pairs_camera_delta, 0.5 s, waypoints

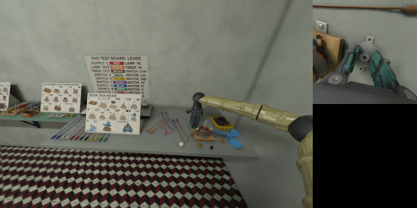R 309 162 861, 0 89 46, 7 -46 89, 38. Base. Camera 559, 0 -89 -46

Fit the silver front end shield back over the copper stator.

position x=+0 y=+1 z=+0 rotation rx=+0.0 ry=-0.3 rz=+0.0 grip=-37 | base forward=+0 left=+0 turn_left=+0.0
